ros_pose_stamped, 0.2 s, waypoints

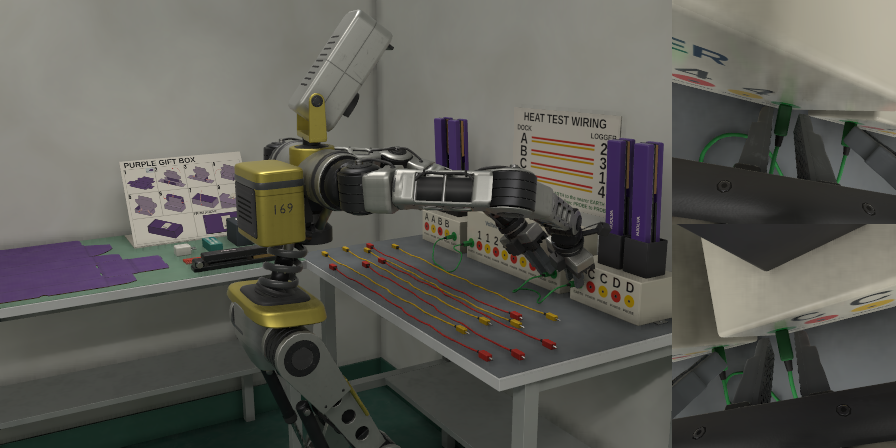R 591 -260 865, 50 32 -80, 0 -93 -38, 21. L 590 -161 863, 50 -32 -80, 0 -93 37, 21. Base. Camera -601 -1491 1401, 41 88 -23, 90 -43 -3
right_pose: {position: {x: 0.5910, y: -0.2599, z: 0.8646}, orientation: {x: -0.948, y: 0.051, z: -0.255, w: 0.184}}
right_gripper: {position: 0.0207}
left_pose: {position: {x: 0.5902, y: -0.1614, z: 0.8632}, orientation: {x: 0.948, y: 0.049, z: 0.257, w: 0.181}}
left_gripper: {position: 0.0206}
base: {forward: 0.0000, left: 0.0000, turn_left: 0.000}

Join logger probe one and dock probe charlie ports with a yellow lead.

right_pose: {position: {x: 0.5842, y: -0.2636, z: 0.8746}, orientation: {x: -0.949, y: 0.059, z: -0.255, w: 0.178}}
right_gripper: {position: 0.0257}
left_pose: {position: {x: 0.5844, y: -0.1510, z: 0.8732}, orientation: {x: 0.947, y: 0.061, z: 0.259, w: 0.178}}
